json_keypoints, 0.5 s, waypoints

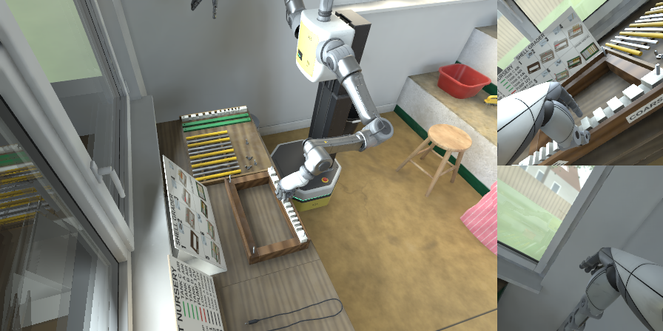R 589 -353 493, 43 0 -90, 89 -15 43, 104, tips 9 -10 133, 25 112 135, 7 113 135, -11 113 131. L 472 676 93, 2 2 -100, -100 -1 -2, 17, tips 15 -27 134, 17 -75 135, 7 -46 77, -11 -44 68. Base. Camera 846 1366 1101, -20 -66 -73, -96 28 0
{"right": {"points": [537.2, -352.4, 601.1, 533.9, -343.4, 466.5, 644.2, -361.7, 519.3], "thumb": [8.7, -10.1, 133.0], "index": [24.9, 112.3, 134.9], "middle": [6.5, 112.7, 135.3], "ring": [-11.4, 113.2, 131.3]}, "left": {"points": [469.6, 674.1, 212.6, 453.4, 675.9, 92.3, 490.3, 676.2, 93.0], "thumb": [14.8, -27.4, 134.2], "index": [16.6, -74.9, 135.3], "middle": [7.0, -46.1, 76.7], "ring": [-11.1, -43.6, 67.9]}, "base": [0.0, 0.0, 0.000]}

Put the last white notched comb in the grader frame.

{"right": {"points": [537.2, -352.6, 601.2, 533.8, -343.3, 466.6, 644.1, -361.7, 519.3], "thumb": [8.8, -9.9, 133.1], "index": [24.9, 112.2, 134.9], "middle": [6.5, 112.7, 135.4], "ring": [-11.4, 113.0, 131.4]}, "left": {"points": [471.2, 664.3, 257.0, 459.9, 666.0, 136.8, 487.1, 666.7, 137.3], "thumb": [15.0, -36.8, 132.2], "index": [17.0, -66.2, 133.3], "middle": [7.0, -46.8, 79.0], "ring": [-11.1, -43.6, 70.9]}}
